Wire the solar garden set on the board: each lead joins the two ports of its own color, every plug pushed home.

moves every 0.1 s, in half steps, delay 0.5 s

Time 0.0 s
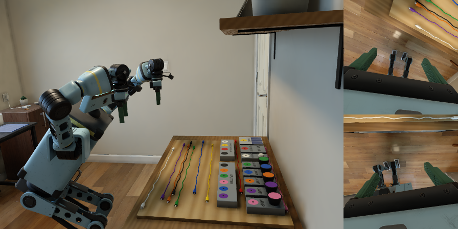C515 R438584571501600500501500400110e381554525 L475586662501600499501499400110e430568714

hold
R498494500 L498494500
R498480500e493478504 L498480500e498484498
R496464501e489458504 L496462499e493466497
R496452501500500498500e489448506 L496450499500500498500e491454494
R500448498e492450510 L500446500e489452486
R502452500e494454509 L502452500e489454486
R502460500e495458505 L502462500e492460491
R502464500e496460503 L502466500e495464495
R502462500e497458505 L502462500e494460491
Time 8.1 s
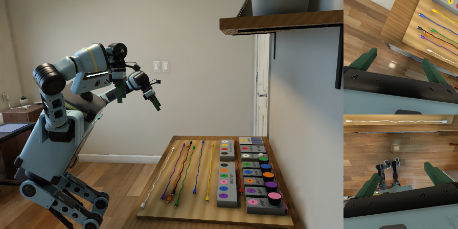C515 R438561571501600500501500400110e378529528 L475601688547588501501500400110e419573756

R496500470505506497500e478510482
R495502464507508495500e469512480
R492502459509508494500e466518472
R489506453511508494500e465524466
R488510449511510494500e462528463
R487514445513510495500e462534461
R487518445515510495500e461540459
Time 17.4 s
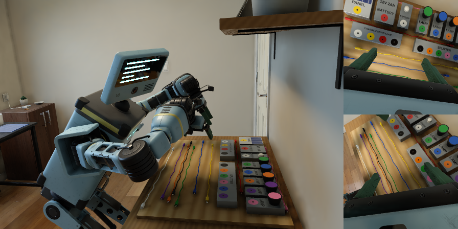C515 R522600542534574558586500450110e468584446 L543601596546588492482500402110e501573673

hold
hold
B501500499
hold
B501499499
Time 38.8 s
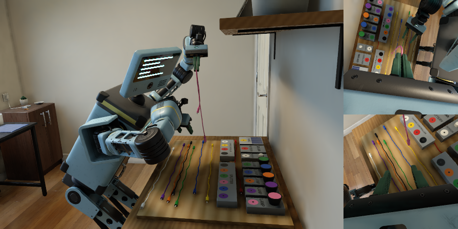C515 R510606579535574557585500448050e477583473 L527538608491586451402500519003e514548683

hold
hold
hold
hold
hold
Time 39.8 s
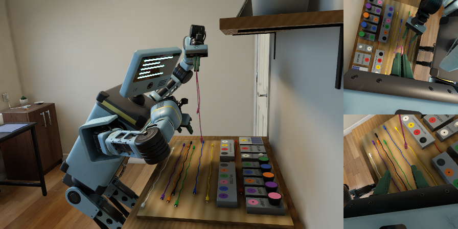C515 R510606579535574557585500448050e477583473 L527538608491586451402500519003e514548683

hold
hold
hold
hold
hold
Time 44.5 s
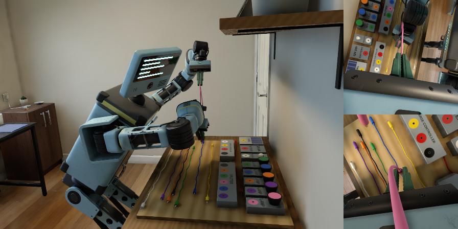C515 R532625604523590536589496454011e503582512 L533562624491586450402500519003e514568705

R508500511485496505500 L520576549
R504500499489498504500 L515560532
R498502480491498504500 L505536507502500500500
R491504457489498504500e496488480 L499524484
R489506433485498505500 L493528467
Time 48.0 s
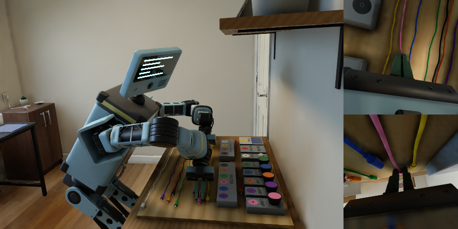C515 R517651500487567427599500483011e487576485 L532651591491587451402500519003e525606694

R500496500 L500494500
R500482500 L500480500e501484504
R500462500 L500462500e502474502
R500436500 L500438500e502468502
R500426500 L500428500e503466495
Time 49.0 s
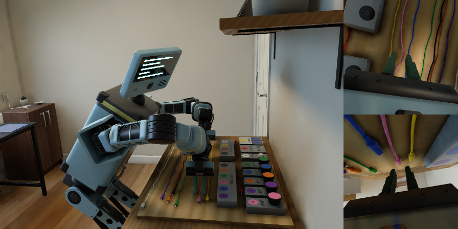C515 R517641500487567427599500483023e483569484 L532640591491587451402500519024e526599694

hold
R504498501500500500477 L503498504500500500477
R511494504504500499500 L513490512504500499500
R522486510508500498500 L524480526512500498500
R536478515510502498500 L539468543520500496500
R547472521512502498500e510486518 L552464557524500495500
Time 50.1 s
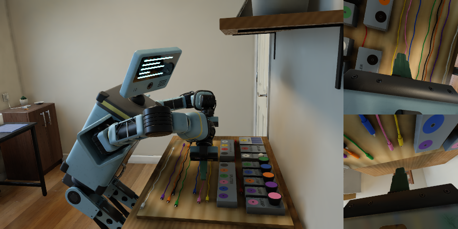C515 R524629503487572432598500482000e483565486 L541627600493592462402500519000e526591694

R570506533517500494500 L576508585531500494500
R567518531517500494500 L576516585533500493500e502486489
R565526530518500496500 L576524583533500493500e504490487
R561536529518500496500 L573534579531500492500e505498487
R554544526516500497500 L568548574531500492500
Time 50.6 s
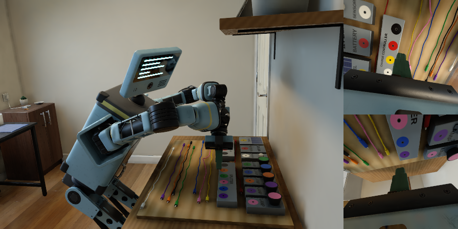C515 R540624511489582443598500482000e487564492 L558622620497599487402500519000e525584694

R541550520513500495500 L553558561529500494500
R527550515513500495500 L537562542525500495500
R511542506512500498500 L519556523519500494500
R502528502 L508540509513500495500
R500512502
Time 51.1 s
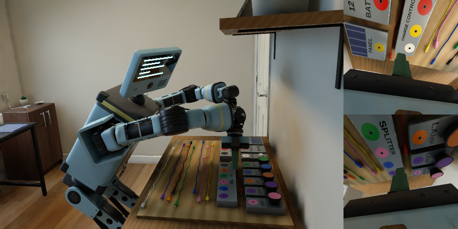C515 R559632520492591459598501481000e498573503 L580629644503598518402500519000e526583691

R500504502502500500500 L500504498
hold
R498500498
hold
hold
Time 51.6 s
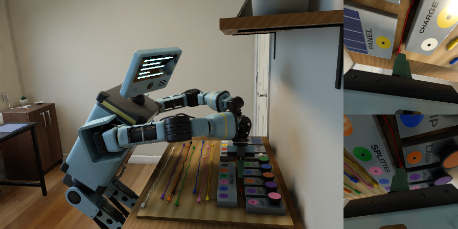C515 R562641522493594466598500481000e499580504 L585641650506594533402500519000e528588688

L508516500
L513534502
L511546502
L504546501
L500538500
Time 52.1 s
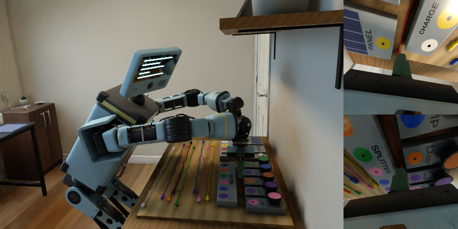C515 R562641522493594467598500481000e499580503 L585641650506594533402500519000e528588688

L498526500
R503500505e501494506 L499514504e500500502
R504502511e505494513 L500506512
R508502519 L502506522
R509502525 L502506530
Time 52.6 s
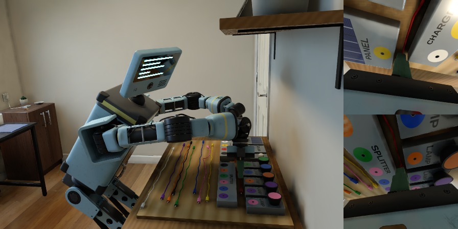C515 R562641522493594467598500481000e499580503 L587650650506594533402500519000e529592687

R509502523 L501506526
R507502515 L502506520
R504500507
L500506508
L491506508
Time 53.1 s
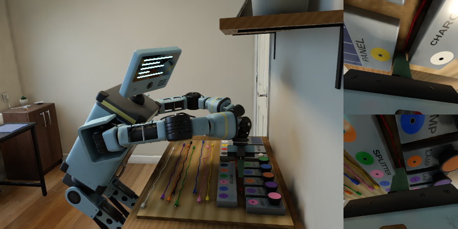C515 R563641525493594467598500481000e500579505 L587652652507594533402500519000e528592688

L484506509
L485502507
L493498504502500502500
L498490502506498501500
L500480502512496500500
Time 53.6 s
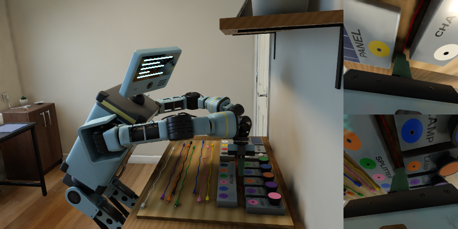C515 R564641528493594467598500481000e502580509 L587652655507594533402500519000e527593690

L499472504522496498500
L499470504530494496500
L500472500534492495500
L499474496536492495500e515478444
Re500502500 L496480491536494495500e512470438
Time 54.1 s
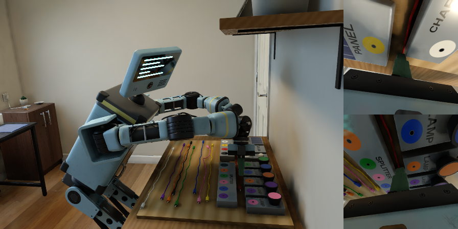C515 R564641528493594467598500481000e502580509 L585651657506593536402500518000e527592692

R500500500 L496484489532494496500e510474439
L498490490524494497500e508484447
L499498494516496499500e505490462
L499500496508498498500
hold
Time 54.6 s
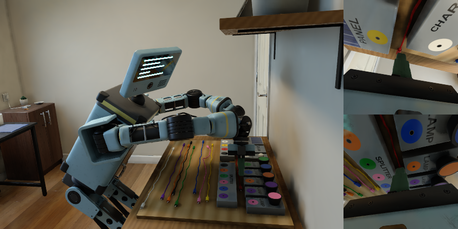C515 R564641528493594467598500481000e502580509 L585643657507578562401500512000e530588681

hold
hold
L502510510500504502519
L504518522500506502500
L507528537500510500500
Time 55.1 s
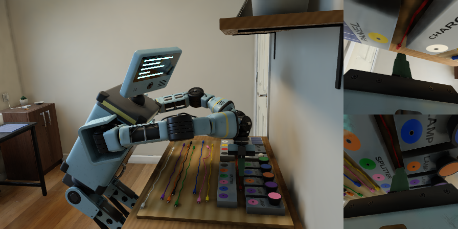C515 R564641528493594467598500481000e502580509 L584641654506567574400500508000e532583670

L511536545500512498500
L510536539500510500500
L507530525500508500500
L503522514
L501518506
hold
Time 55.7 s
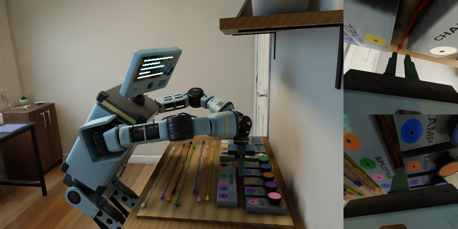C515 R564641528493594467598500481000e502580508 L586646660510567574401500514019e531585676

hold
L500510502
hold
L498510500498500500481
hold
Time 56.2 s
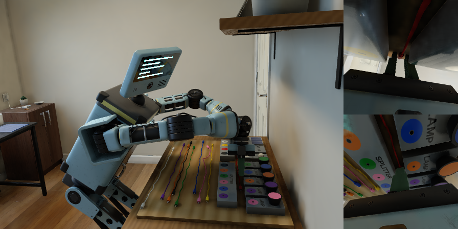C515 R564641528493594467598500481000e502580508 L587652665514567573402500518019e531588679

hold
L500510502
R500502500 L500506502
R498512500 L500490502
R494522501 L500470502
R494536501 L500454500
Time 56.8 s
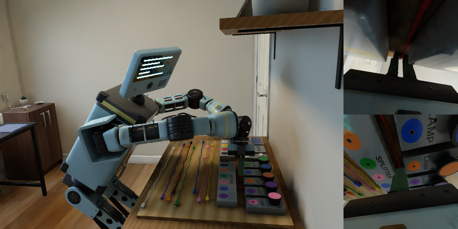C515 R564641528493594467598500481000e502580509 L587652665514567573402500518011e531588679

R496544501 L500450498
R500540500e505516503 L502460500
R500526500e502506502 L500474498e498480498
R496512493 L498486488496498501500
R494506481 L495490475492498502500
R491506465 L492496459486496503500
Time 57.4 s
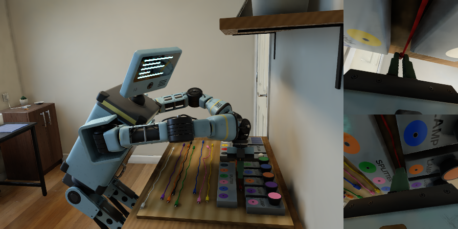C515 R563647528493594467598500481000e502584507 L587645665514567573402500518011e530584680

R488506451 L491496445482494502500
R486506440 L488492431478492500500
R485506436 L484490420476490501500
R485506434e478494460 L483488416476490501500e504494469
R487506433 L483488414476492501500e504490467
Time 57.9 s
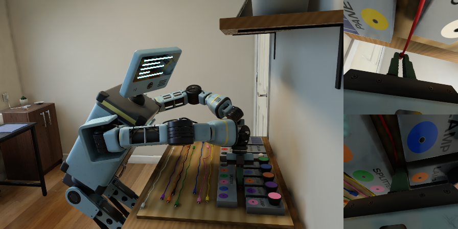C515 R563651526494594467598500481000e502584506 L586639663513569571402500517011e529581679

R486506431 L485488413474492501500
R487506433 L485490415474490503500
R487506433 L485488415474490503500
R487506433 L485488413476492501500
R487506433 L485488413476492501500e500496467
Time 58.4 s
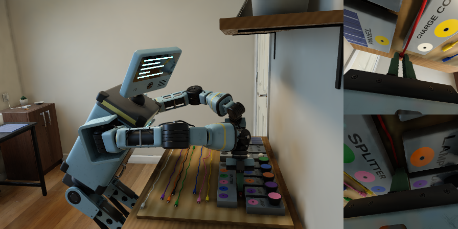C515 R560651512494594467598500481000e496583496 L582637644507582556400502510011e531581673

R487506433e478500474 L485488415476492501500
R485506438 L487488427476492501500
R487506444 L491492443478492502500
R491506457 L494494458484494501500
R493506467 L494494471490496500500
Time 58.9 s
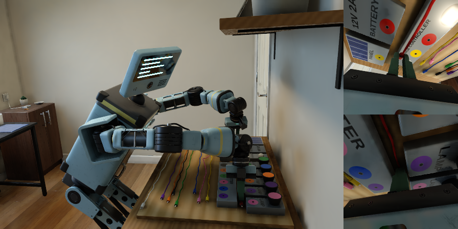C515 R557651496494594467598500481000e490583486 L578634621502594535400502501011e532581664

R496506480 L497498484494498501500
R496506491
R491506496
R485506497
R480506500 L500500498
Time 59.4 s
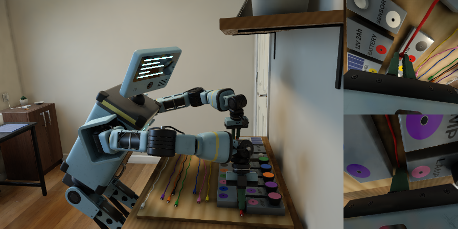C515 R554651481494594467598500481000e484584479 L574631602499599515400500493011e532581658

R480504502
R486502501
R494498499
R498488498495502503500
R500480498486504503500
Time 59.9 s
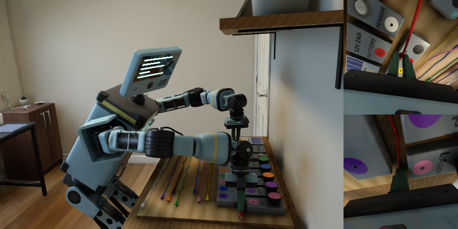C515 R552651479494594467598499481000e483583478 L574631601498599513400499493011e532581658

R499474496478506504500e519482523
R499470496473508507500e527478533
R500468500467510511500
R503472504465510509500
R504482507465510509500
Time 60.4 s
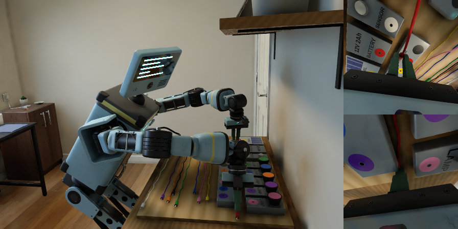C515 R549650479493593465598500481000e481583477 L574631601499599514400500493011e532581658

R504486509469510508500
R504492509477506507500
R504496507485504505500
R503498504490502502500 L500500500
hold
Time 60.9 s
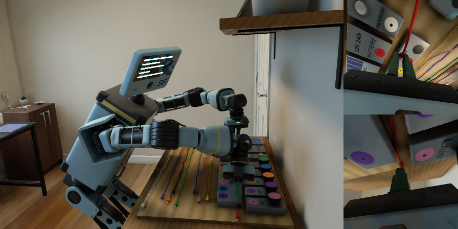C515 R550642479482579441596500472000e491579489 L574631601499599514400500493011e532581658

hold
R496508493502498500519
R492518481502496500500
R488528470500492500500
R486536462500490500500e482504473
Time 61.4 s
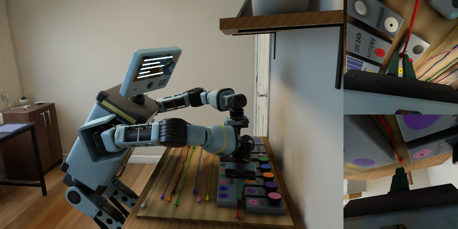C515 R550641481476567430594500467000e495580495 L574631601499599514400500493011e532581658

R489536465500490500500
R493530475500494500500
R498524488500496502500
R499518496
R500510500
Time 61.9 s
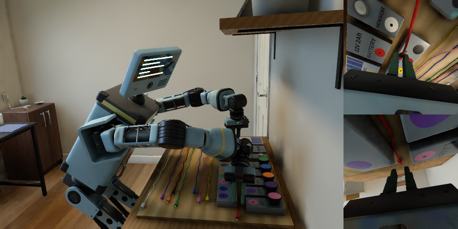C515 R549645477479567429596500471019e492581490 L574631601499599513400500493011e532581658

hold
hold
R500506498500500500481
hold
hold
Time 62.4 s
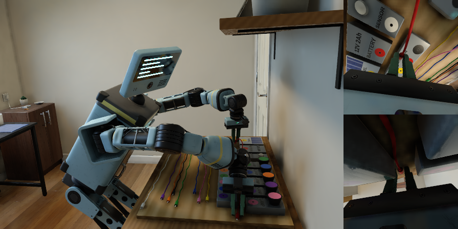C515 R547651472482567428597500475019e491583488 L574631601499599513400500493011e532581658

hold
R498504500
R498492500506502499500 L502494498498500498500
R499472504511504496500 L502486498495498497500
R502444512517504493500 L500474498491498498500
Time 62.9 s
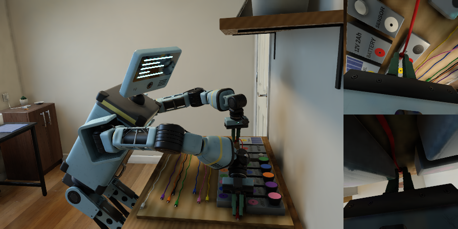C515 R548651472482566427597499476011e491583488 L574631601499599513400500493011e532581658

R505428525520506490500 L500466498487496498500
R511424547524506487500e485458497 L502462498483496497500
R516428568526508487500e492456510 L504460499483496497500
R517440586528508486500 L508460500483496497500
R519450596528508486500 L513462502483494497500
R520458600528508486500 L522476508483494495500e497492525
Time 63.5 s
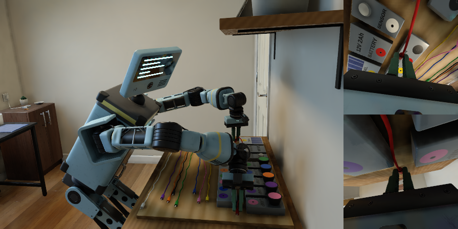C515 R548643474483574434596498473011e487578485 L574627600500600509400501492011e531579660

R523460604527508484500 L531490512483496495500
R523464605527508484500e511486524 L536496515483496497500
R523468605530506486500e514484528 L538496517483494497500
R523472605530506486500e513490526 L538490517483494495500
R523474605528508486500e516496527 L534484516483496495500
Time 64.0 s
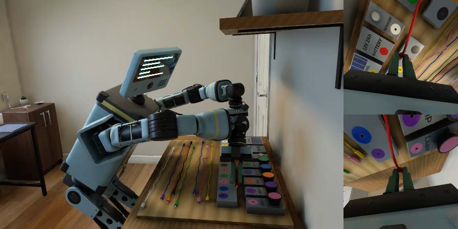C515 R551628492490588454594493466011e487571488 L576618600502600495401502487011e531577666

R524478607528508486500e516498529 L533478514483496495500
R524480609527506484500e516498529 L533476514483494495500
R524480609527506484500e516500529 L531476514483494497500
R524478611529508484500e516502529 L531472512483496497500
R524480609529508484500e516502531 L531474514483496495500
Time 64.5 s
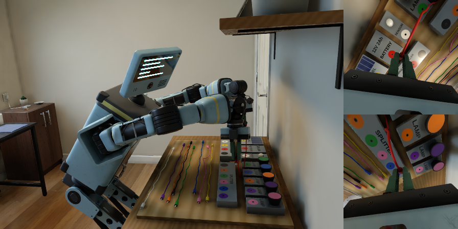C515 R557618521500598479590491458011e490567495 L585615604506598479402503482011e530578671

R524478607528508486500e515502534 L530478516483494495500
R524476609528506486500e515504536 L522488520483494497500
R524476609527506484500e516502538 L513500522483496497500
R524478607527508484500e513504536 L499516516483496495500
R524476609529508484500e514506538 L485528509483496495500
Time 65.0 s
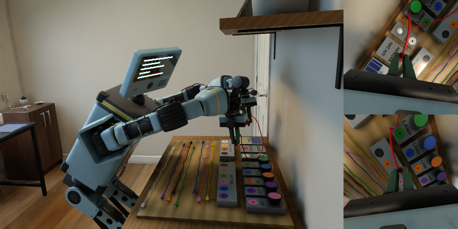C515 R564612551513599504586491449011e495567503 L594608608511593464403502477011e530579674

R522478610529506484500e514508540 L478532504483496497500
R520480608527506484500e513508542 L476532503483496497500
R509496604526506487500e512510538 L478532500485496497500
R493518597524506487500e509512525 L478534502485496497500
R471548569518504490500 L480536502489496498500
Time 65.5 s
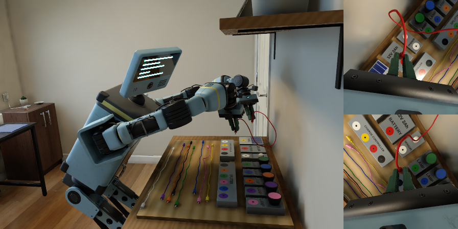C515 R571605584529591530580494441011e500568516 L598608613517584449404502472011e528585686

R453570540513502493500 L484536501494498499500
R452580516 L487536498496500501500
R459578508e501514484 L490532500
R475562505e501508494 L495526503
R488542502 L498518502
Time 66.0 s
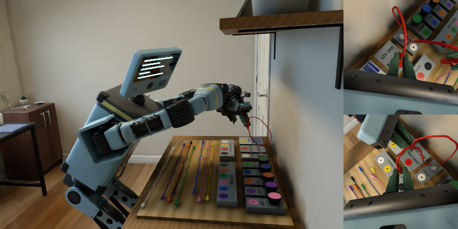C515 R572605612542577548576499435011e503571523 L592617614522576438405501468011e524593699

R496522499 L500512500
R500508498
hold
hold
hold
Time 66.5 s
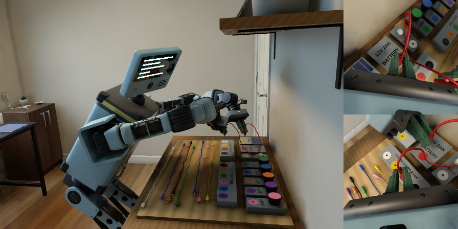C515 R563624616544574551576500435011e503575520 L590625614522574436406500467011e522598702

R502510500 L500510498
R504524499 L500524498
R504534499 L500536498
R502536500 L500540500
R498538500 L500542500
R498536500 L500540500e500510500
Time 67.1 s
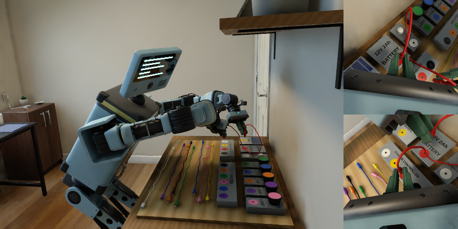C515 R563626615544574550576500435011e504575520 L590626614522574436405500467011e522598702

R500528500 L498532500
R500524500 L500522502
R500518500 L500518500
R500514500 L500514500
R500510498e500498502 L500512500
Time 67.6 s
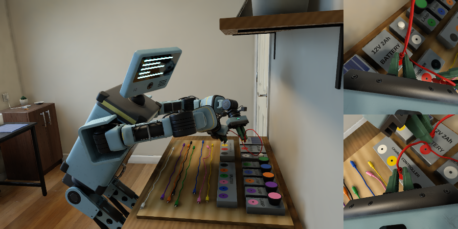C515 R563634615544574550576500435011e505580520 L590635613522574436405500467011e522602702

R498510498 L498512500
hold
hold
hold
L498522502
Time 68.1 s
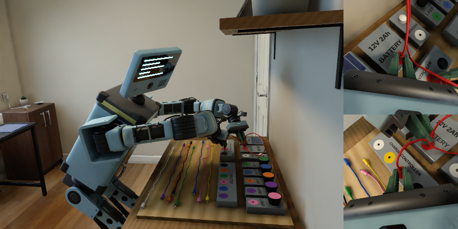C515 R563640615544574550576500435011e505583520 L590641614522574436406500467011e522604702

R498506498 L497532505
L497538507
L497542507
R498510498 L497536507
R498514498 L497534507
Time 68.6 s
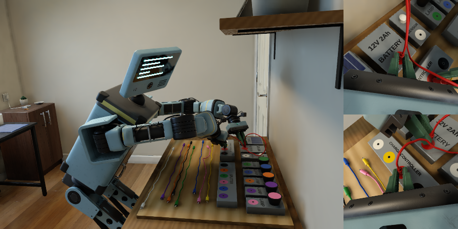C515 R563641615545574551576499434011e505583520 L590642614522573436406500467011e521605703

R498522498 L498522502
R495528497 L498510500
R495532495 L500504500
R493534495 L500498498
R493536495
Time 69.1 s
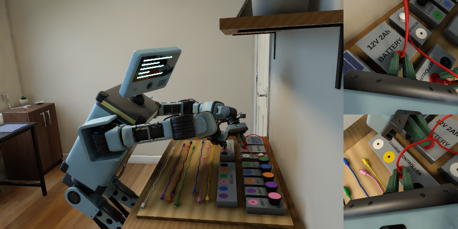C515 R563641615545573551575499434011e505583520 L590644614523571434406501467011e521606703

R493532497 L500496500
R496516499
R498504500 L500496500500500500500
R498496502
R498490502
